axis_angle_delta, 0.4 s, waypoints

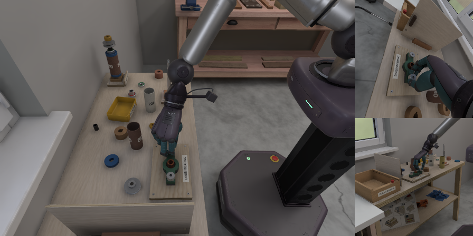R 521 111 58, 0 0 -100, 33 94 0, 14, tips 17 32 124, 24 59 124, 6 63 125, -10 41 57, -22 41 52. Base. Camera 507 493 572, 0 -71 -70, -100 -1 2

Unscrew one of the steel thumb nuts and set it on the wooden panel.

position: 0.3 0.1 0.0; rotation: 0.03 0.01 -1.00 3.4; gripper: 1.5; thumb: 0.0 -0.2 0.0; index: 0.0 0.2 0.0; middle: 0.0 0.1 0.0; ring: 0.0 0.0 -0.1; little: 0.0 0.1 -0.1
base: 0.0 0.0 0.0
